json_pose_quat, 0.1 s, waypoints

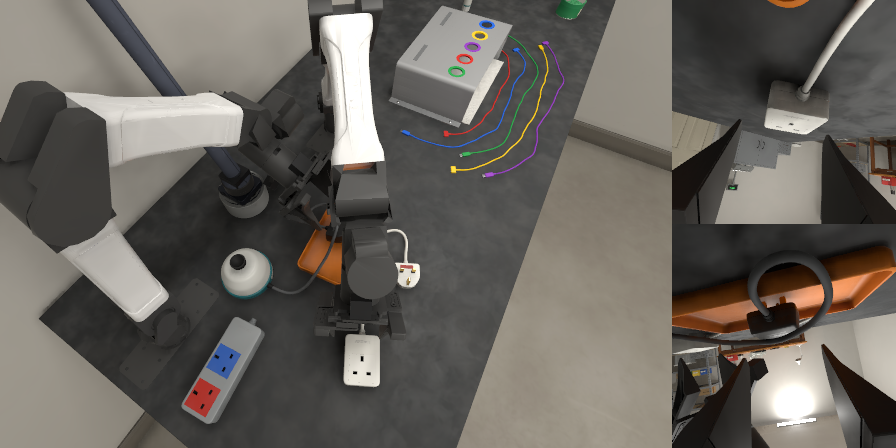R 200 27 873, 85 4 -53, -6 100 -1, 67. L 361 -132 856, 32 -61 -72, 88 47 0, 75. Camera 394 -227 1413, -27 40 -88, 86 52 -3
{"right": {"position": [0.200, 0.027, 0.873], "rotation": [0.484, -0.027, 0.875, 0.010], "gripper": 0.067}, "left": {"position": [0.361, -0.132, 0.856], "rotation": [0.319, 0.476, 0.796, -0.194], "gripper": 0.075}}

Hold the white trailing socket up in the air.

{"right": {"position": [0.201, 0.028, 0.874], "rotation": [0.494, -0.018, 0.869, 0.011]}, "left": {"position": [0.364, -0.138, 0.859], "rotation": [0.330, 0.480, 0.789, -0.197]}}
